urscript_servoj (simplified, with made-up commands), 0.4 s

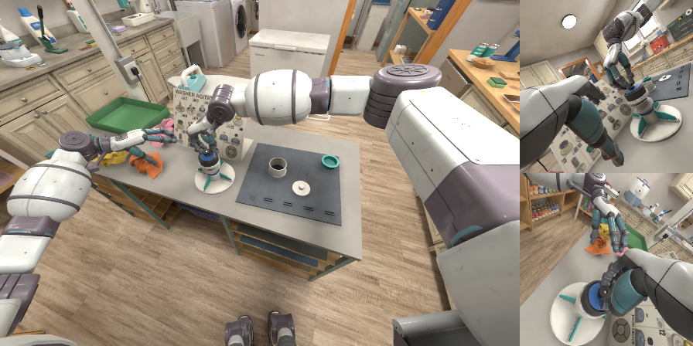R joints 100 22 -99 94 74 -44 17, 687 157 189, -1 -1 -100, 48 87 -1, 19, tips 20 37 153, 35 78 155, 9 76 154. L joints 40 46 -14 79 117 -69 -75, 717 345 174, 22 -55 -80, -31 74 -60, 119, tips 21 14 152, 30 -130 154, 6 -130 154. Torso joints 532. Base. Head -6 52. Camera 148 -8 701, 61 -7 -79, -11 -99 0
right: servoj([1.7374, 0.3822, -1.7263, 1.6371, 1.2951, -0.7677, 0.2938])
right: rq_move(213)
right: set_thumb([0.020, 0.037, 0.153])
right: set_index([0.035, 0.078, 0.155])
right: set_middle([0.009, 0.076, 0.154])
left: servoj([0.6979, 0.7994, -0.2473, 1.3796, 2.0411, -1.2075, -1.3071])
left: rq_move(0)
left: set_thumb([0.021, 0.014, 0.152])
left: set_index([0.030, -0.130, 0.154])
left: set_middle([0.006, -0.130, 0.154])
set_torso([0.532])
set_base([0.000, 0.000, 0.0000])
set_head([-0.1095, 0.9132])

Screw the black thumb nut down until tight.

right: servoj([1.5082, 0.3366, -1.4665, 1.7507, 0.7143, -1.2709, 1.0510])
right: rq_move(245)
right: set_thumb([0.025, 0.064, 0.144])
right: set_index([0.032, 0.064, 0.150])
right: set_middle([0.008, 0.065, 0.149])
left: servoj([0.6989, 0.8002, -0.2459, 1.3793, 2.0425, -1.2086, -1.3077])
set_base([0.000, 0.000, 0.0002])
